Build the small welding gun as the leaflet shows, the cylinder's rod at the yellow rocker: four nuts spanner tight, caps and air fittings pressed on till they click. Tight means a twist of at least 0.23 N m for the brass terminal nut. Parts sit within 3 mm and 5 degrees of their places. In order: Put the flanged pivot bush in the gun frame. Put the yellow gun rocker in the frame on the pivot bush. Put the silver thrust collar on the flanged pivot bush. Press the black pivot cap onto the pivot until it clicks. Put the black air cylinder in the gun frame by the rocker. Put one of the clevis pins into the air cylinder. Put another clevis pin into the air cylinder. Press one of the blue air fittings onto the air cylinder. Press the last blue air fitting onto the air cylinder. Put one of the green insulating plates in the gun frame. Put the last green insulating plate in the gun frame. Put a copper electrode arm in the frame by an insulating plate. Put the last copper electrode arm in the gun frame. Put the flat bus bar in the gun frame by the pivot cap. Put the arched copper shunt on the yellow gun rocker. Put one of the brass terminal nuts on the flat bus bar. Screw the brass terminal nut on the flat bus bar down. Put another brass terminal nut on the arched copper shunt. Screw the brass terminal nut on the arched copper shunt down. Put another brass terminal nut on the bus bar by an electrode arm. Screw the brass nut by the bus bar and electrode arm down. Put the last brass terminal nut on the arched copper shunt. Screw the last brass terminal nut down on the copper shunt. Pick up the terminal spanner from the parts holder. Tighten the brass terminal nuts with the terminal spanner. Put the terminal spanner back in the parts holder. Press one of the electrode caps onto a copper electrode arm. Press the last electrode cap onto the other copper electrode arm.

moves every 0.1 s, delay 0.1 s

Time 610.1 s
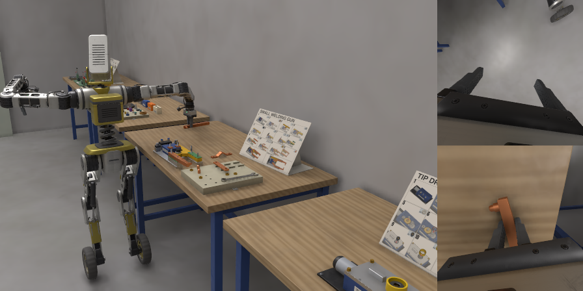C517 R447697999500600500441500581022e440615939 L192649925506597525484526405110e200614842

R500500500500500500521
hold
hold
hold
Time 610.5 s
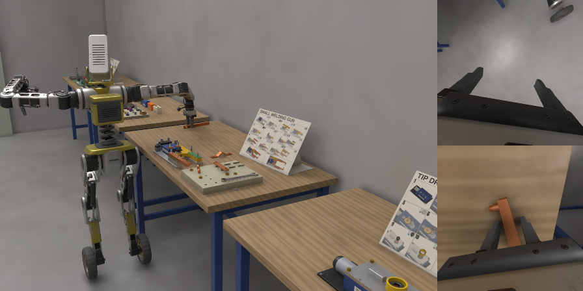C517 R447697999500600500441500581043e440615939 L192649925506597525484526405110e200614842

R500498500
R500488500
R501478500
R500473500
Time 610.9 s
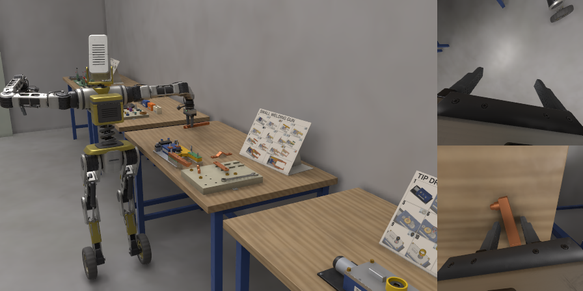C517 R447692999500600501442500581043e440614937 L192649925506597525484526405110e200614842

R502474502
R515486510
R527501519
R529508522
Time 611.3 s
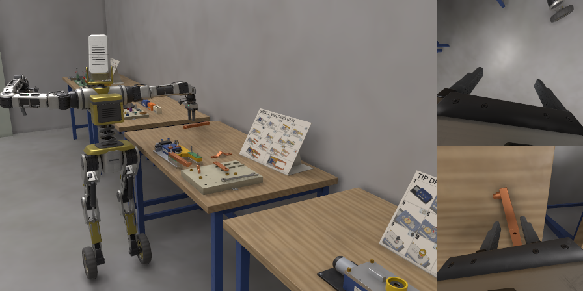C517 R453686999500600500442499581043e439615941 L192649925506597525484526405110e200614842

R525508518
R515505510
hold
R501501501
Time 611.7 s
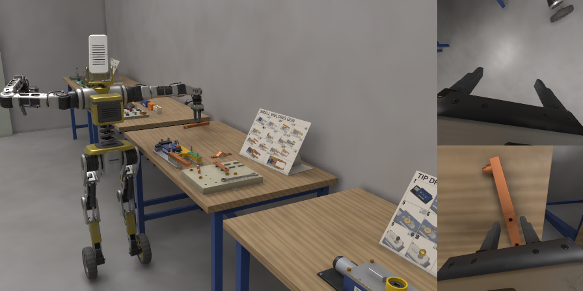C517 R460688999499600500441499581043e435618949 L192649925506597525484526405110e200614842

hold
hold
hold
R500509500
R500517500500501500500
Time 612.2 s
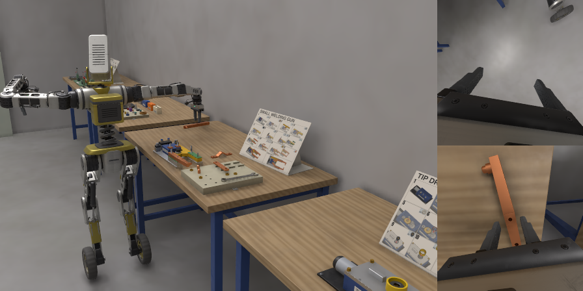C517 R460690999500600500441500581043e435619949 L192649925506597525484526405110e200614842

R500520500
R500519500
R500512500
hold
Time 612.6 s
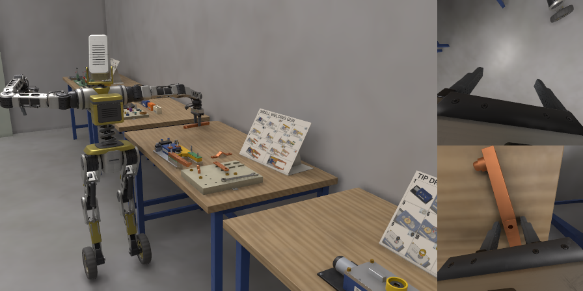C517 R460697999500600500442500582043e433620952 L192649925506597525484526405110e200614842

hold
R500499500500500500460
R500500500500500500460
R500500500500500500475
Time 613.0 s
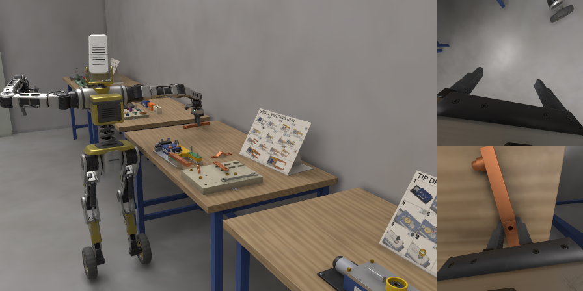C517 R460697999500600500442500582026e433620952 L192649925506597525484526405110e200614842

hold
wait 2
R494487499500497500500
R486475496500494500500
R474473493500489500500
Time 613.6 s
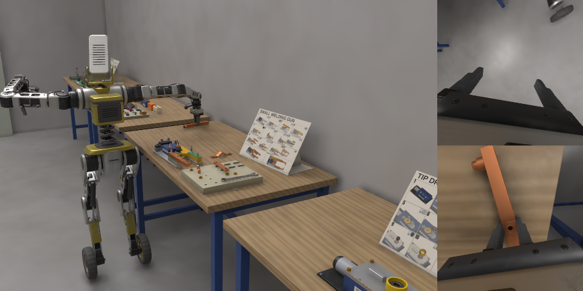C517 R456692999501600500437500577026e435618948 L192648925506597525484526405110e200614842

R464476490500484501500
R460480490500482501500
R461482490500482500500e507496485
R460483490500482501500e505498487
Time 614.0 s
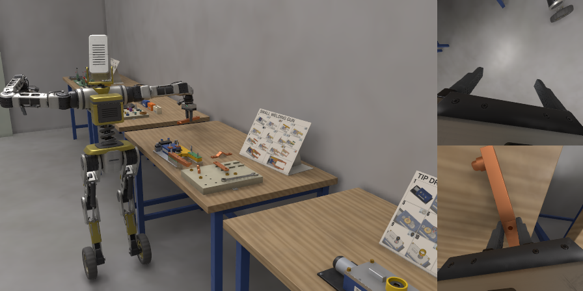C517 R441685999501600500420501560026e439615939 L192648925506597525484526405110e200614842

R460484490500482501500e504499489
R460484489500482500500
R460483490500482500500
R460483490499482501500
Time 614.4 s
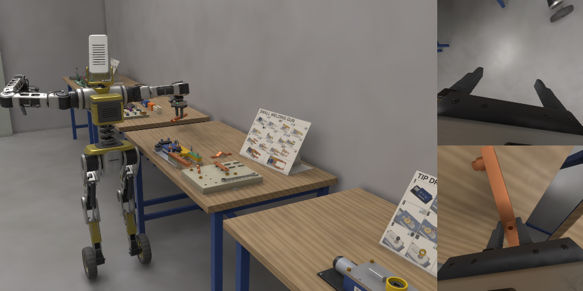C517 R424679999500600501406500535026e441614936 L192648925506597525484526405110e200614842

R460484490499481501500
R460484490500481500500
R460484489500482500500
R460484489500482500500
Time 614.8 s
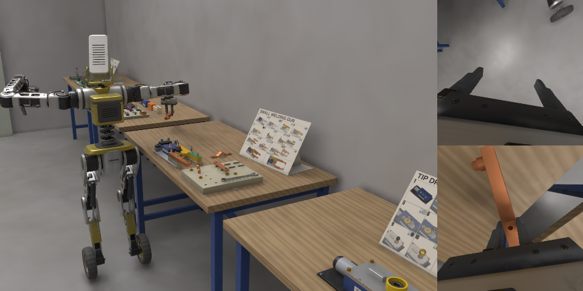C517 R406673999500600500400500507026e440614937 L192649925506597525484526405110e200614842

R460484490500482500500
R460484490500482501500
R461484490499482501500
R463485490499483500500
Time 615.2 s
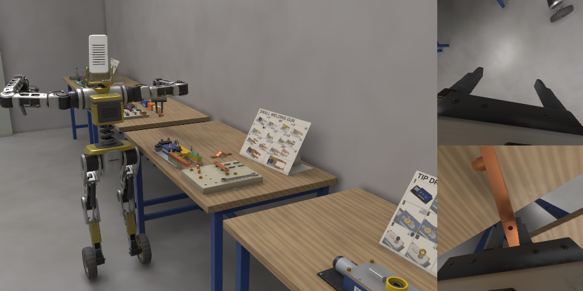C517 R388667996500600500402500479026e438615943 L192649925506597525484526405110e200614842

R466486491500485500500
R480491494500491500500
R494495498500497500500
hold
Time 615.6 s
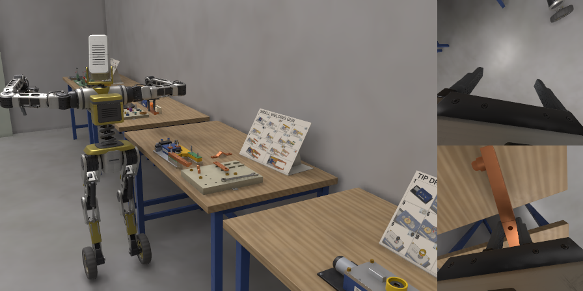C517 R379664994500600500406500465026e435616949 L192649925506597525484526405110e200614842

hold
hold
B494500500
B485500499
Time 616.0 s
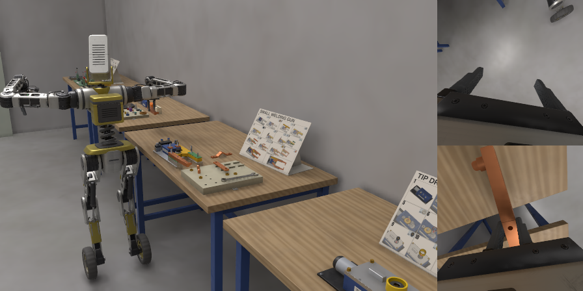C517 R379664993500600500406500465026e435616948 L192649925506597525484525405110e200614841

B474500498
B463500498
R500497498 B454500498
B447500497
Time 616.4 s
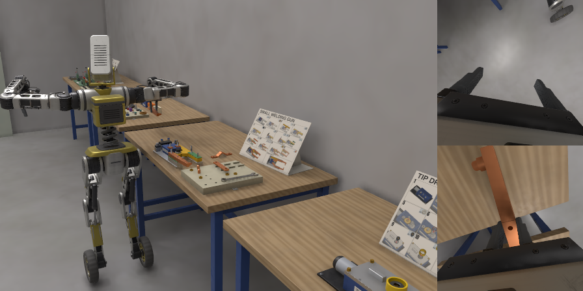C517 R387664979500600500406500465026e443616934 L200649912506597525483526405110e207614829

B442500496
B438500496
B435500497
B435501497
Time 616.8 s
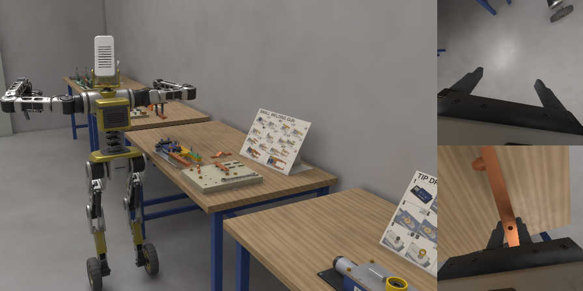C517 R402665954500600500406500466026e457616908 L213649889507597525482526405110e220614806

B437501497
B440500496
B445500497
B452500497
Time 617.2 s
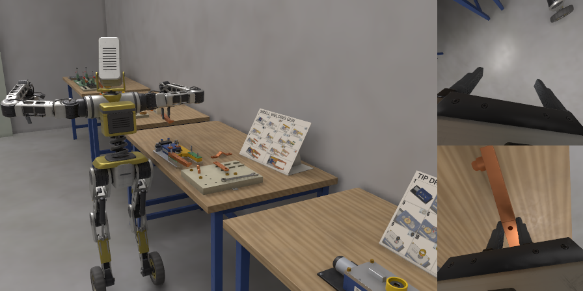C517 R415664930500600500405500467026e470616883 L226648866507597525481526405110e232614783

B461500498
B470500498
B480500499
B490500500
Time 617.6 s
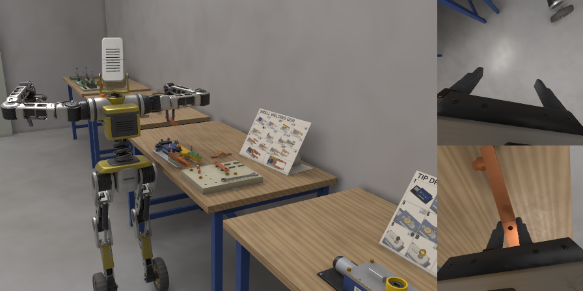C517 R422664917500600500405500468026e477616870 L233648854507597525480526405110e238614771

hold
hold
hold
hold
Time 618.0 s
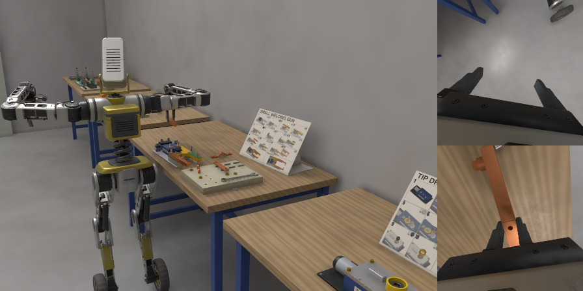C517 R422664917500600500405500468026e477616870 L233649854507597525481526405110e238614771

hold
B500500498
B500500493
B500500486
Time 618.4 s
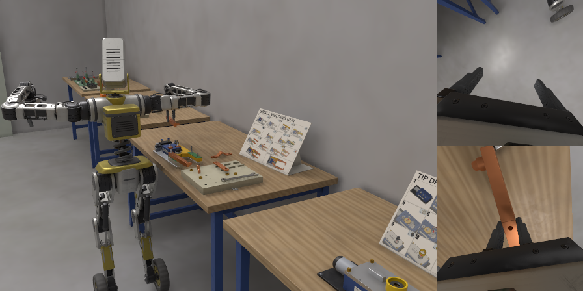C517 R423664916500600500405500469026e477616869 L233649855507597525480526406110e238614772

B500500479
L500500500 B500500473
B500500467
L500500500 B500500461
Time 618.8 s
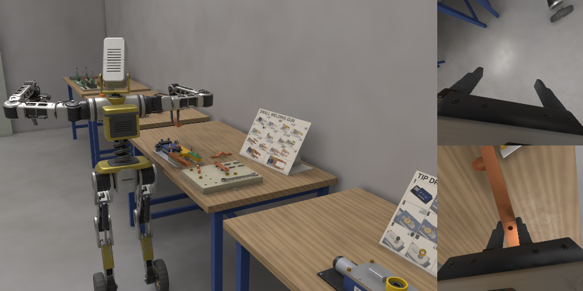C517 R433664911500600500403500477026e483616859 L238649866509597524472526407110e236614783

R501497499 B500500456
L500500500 B500500450
B500500445
B500500440
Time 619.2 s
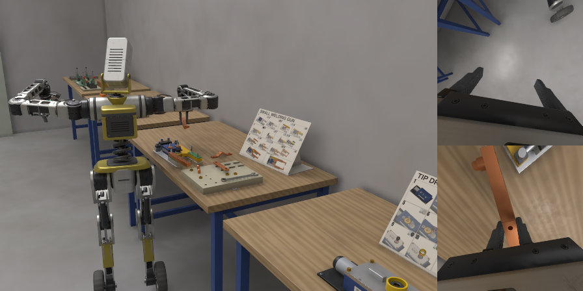C517 R449664900500600500400500492026e491616841 L250649885513597522458526413110e235614803

L500500500 B500500436
B500500432
R500497499 B500500429
B500500425
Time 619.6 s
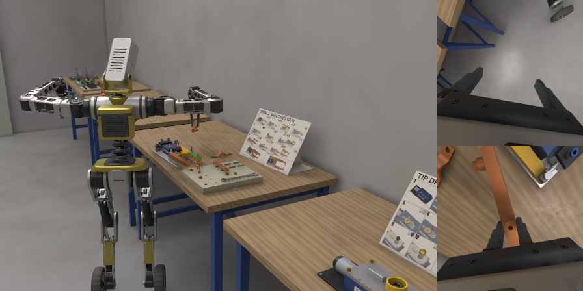C517 R468664880500600500401500513026e497616814 L271649907517597519441526423110e239614830

B500500422
B500500421
B500500419
L500500500 B500500418
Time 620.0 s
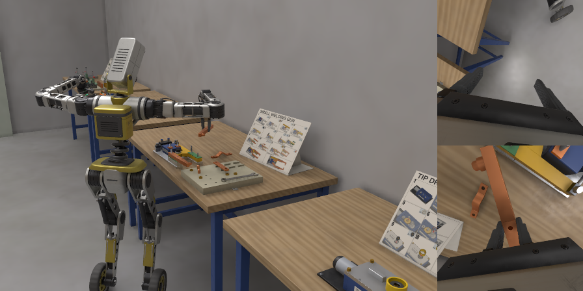C517 R485664853500600500407500536026e496616782 L300649927521597514424526440110e251614861

B500500417
B500500417
B500500418
B500500419
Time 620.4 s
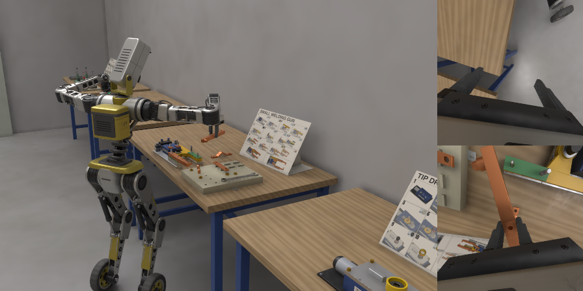C517 R495664821500600500419500559026e488616749 L335649940524597508411526461110e270614888

B500500420
B500500422
B500500425
B500500428
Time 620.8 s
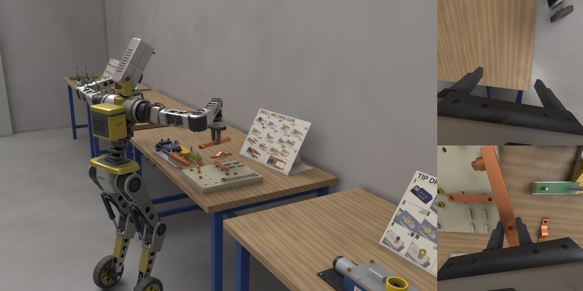C517 R496664789500600500436500577026e472616721 L370649944525597502405526484110e295614909

B500500431
B500500434
B500500439
L499500500 B500500444
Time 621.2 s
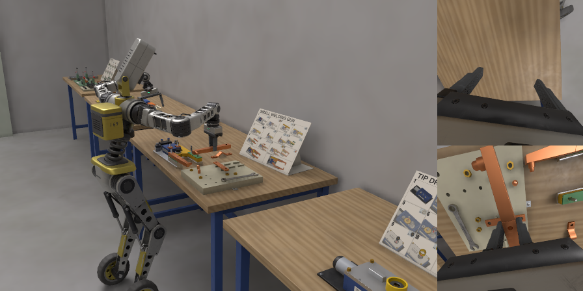C517 R492664763500600500453500588026e454616702 L400649940525597497403526504110e319614921

L498500500 B500500449
B500500454
R500497501 B500500460
B500500466
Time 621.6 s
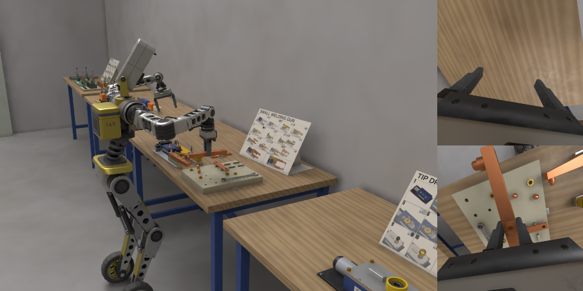C517 R485664745500600500466500594026e439616690 L419649934525597493405526518110e336614927

L499500501 B500500472
B500500478
B500500484
R500497501 L499500501 B500500491
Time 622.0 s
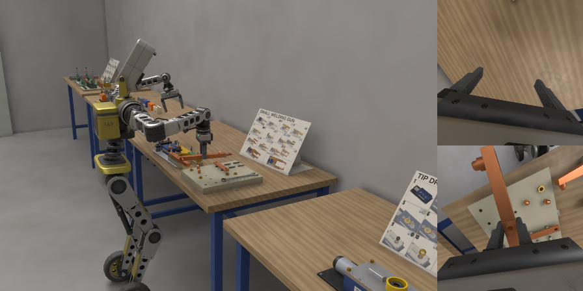C517 R481665737500600500473500596026e431616685 L429649930524597492406526524110e346614929

hold
hold
hold
hold
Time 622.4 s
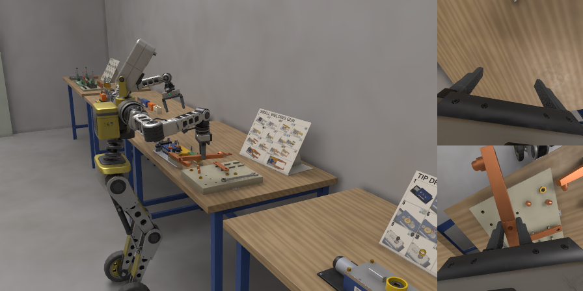C517 R481665737500600500473500596026e431616685 L429649929524597492407526525110e346614929

R494492517500494500500 L503503489493501503460
R488488535500487500500 L506506478486501506460
R486486546500483500500 L507507474483501507461
R485485548500482500500 L507506473483502506500
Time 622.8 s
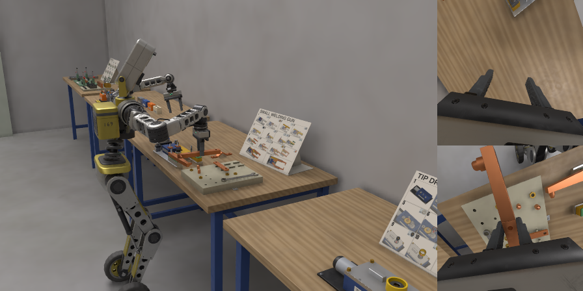C517 R477661749500600500458500591026e439618689 L431651922517595475405523522056e352614929

R484484548500482500500 L507504473483502506500
R484484548500482500500 L507503474483501507500
R484485548500482500500e538500536 L507501474483501507500
R484485548500482500500 L507500475483501506500
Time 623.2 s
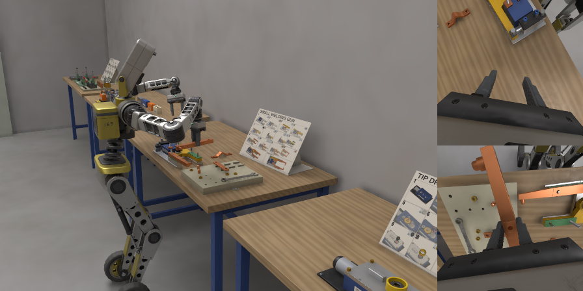C517 R470655771500600500434500575026e455620703 L435652910507587451403518518056e360615929

R484485548501483500500e533492543 L508499476483501506500
R484485549501482501500 L508497476483501506500
R484485548500482500500e524478546 L508496476483501506500
R484485548500482500500e518469546 L509494478483501506500
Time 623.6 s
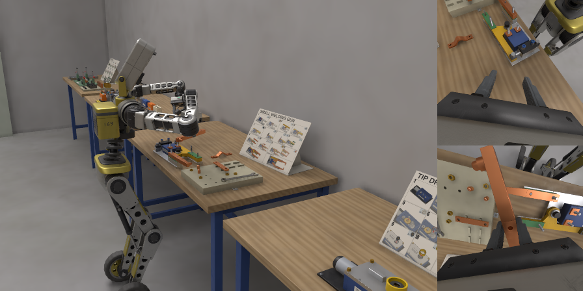C517 R463650792500600500416500554026e469615723 L439651899499571430402514516056e368617929

R484484548500482500500e514472546 L509493479483501506500e519507495
R484484548500483500500e511482551 L510492479483500506500e518506495
R485484548501483500500e507486553 L511491480483500506500
R485485547501482500500e503489551 L511491482482500506500
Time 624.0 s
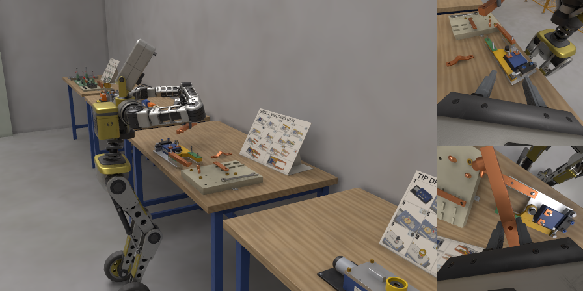C517 R455644814500600500405500530026e473606746 L443647890492550414401508514056e376620927

R486486545501483500500e499490548 L512490483482500505500
R488487539501486500500e496491542 L513489484483500505500
R493491522501492500500e497495523 L514488485483499505500
R498495506e499498506 L514489486483499505500
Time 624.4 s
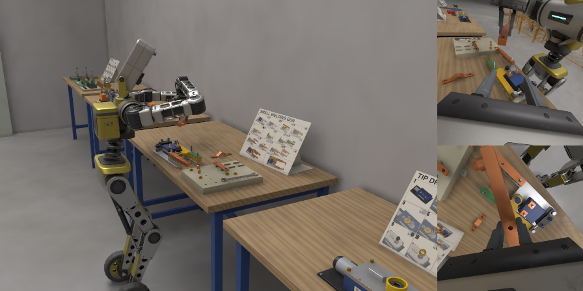C517 R450640830499600500400499509026e473603763 L449643883490524403401504512056e384625924

Re500500499 L514489483483499505500
L513489478484499504500
L506493469490499503500
R500497500 L499497461496500501500
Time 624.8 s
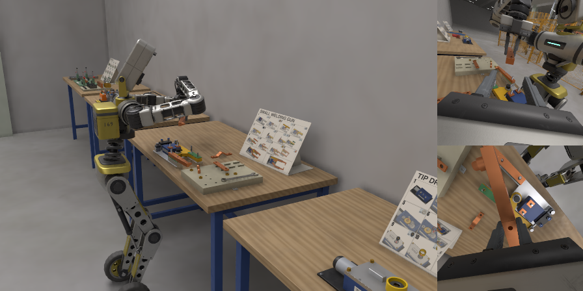C517 R450640830499600501400499509026e473603763 L455639873490502401401500510056e388630921

L496498460
R500497500499500499500 L496500465
L497501480500499500500
R499497500500500500500 L499500494
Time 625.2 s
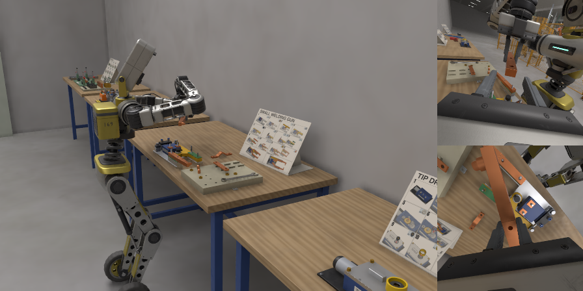C517 R450640830500600500400500509026e472603763 L453638858490501401401500510056e387632921

hold
L500500500
hold
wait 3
L497499488
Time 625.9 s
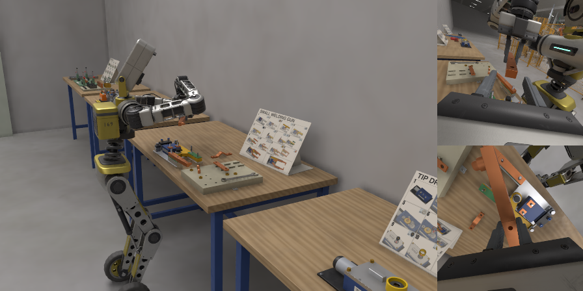C517 R450640830500600500400500509026e473603763 L453638858490501400400500510056e387632921

L495499477e498498501
L495499471e500499500
L496500469500499500500e504502498
L497500469e505503497
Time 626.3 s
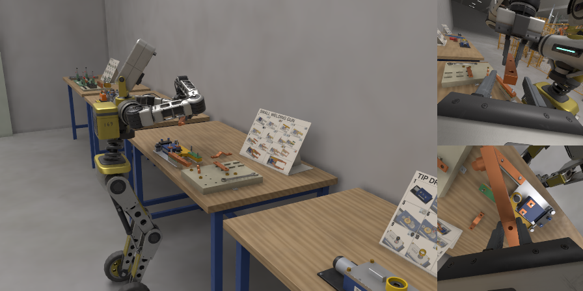C517 R450640830500600500400500509026e473603763 L452638848490501400400500510056e388632921

L497500473e505502497
L498500484e504501498
L499500495
R500497500
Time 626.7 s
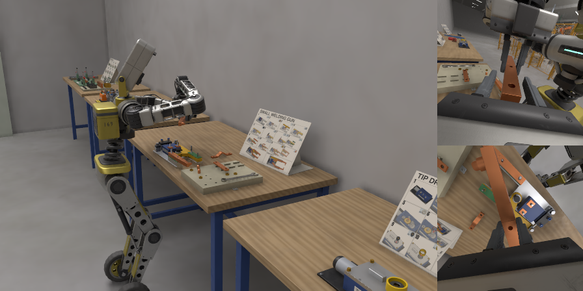C517 R450640830500600500400500509026e473603763 L451638839491501400400500509056e389633920

L499499501500500500460
L500500500500500500460
L500500500500500500460
L499500500500500500474
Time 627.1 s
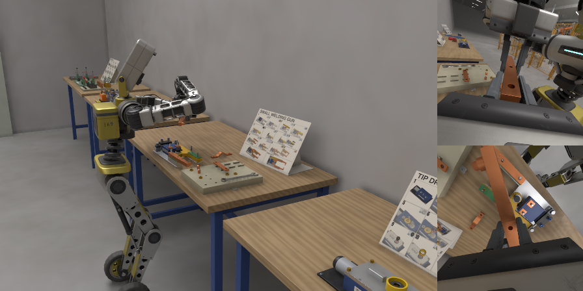C517 R450640830500600500400500509026e473603763 L451638839491500400400500509026e389633920

hold
hold
hold
R500500500500500500518
hold
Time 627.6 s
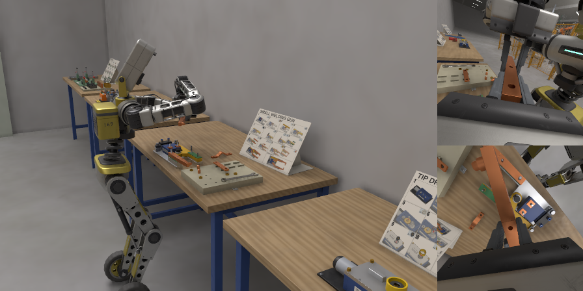C517 R450640830500600501400500509044e473603763 L451640839491503400400499509026e389633920

hold
hold
R499499499
R499490499e497486498
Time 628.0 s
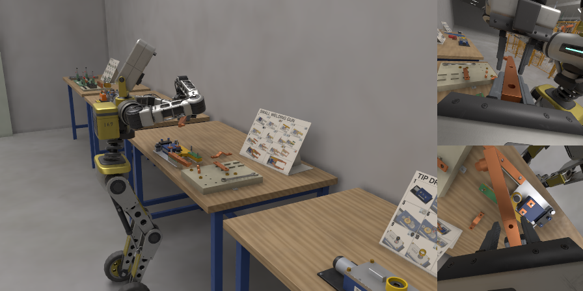C517 R450639829499600500400499509044e473603763 L451639839491503400400500509026e389632920

R500480500e494475498
R500476500
R500479500500503500500 L500497499498500502500
R500487500500518500500 L500498500498500510500
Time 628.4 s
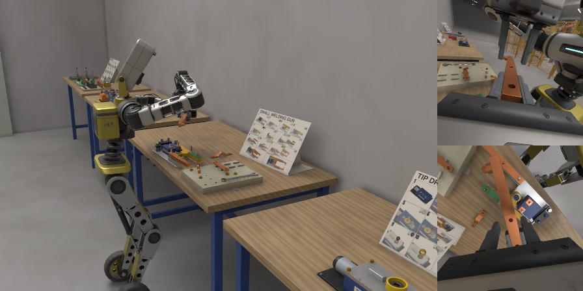C517 R450631830500600500401500511044e470595763 L451639839491503400400498509026e389632920

R499496500500534500500 L500497500499500520500
R499500500500545500500e496488497 L500497500501500532500
R500500500500551500500 L500498499502500541500
R500500499500553500500 L499498500503499547500
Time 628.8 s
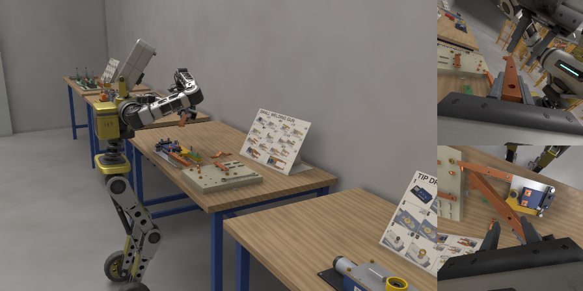C517 R450629830500600500427500568044e469590762 L451639839490502400411454508026e390629921

R500500499500553500500 L499498500503499551500e502485501
R499499500500553500500 L500497500503499553500
R499500500500553500500e493485496 L500497500503499554500
R500500500500553500500 L500497500503499553500
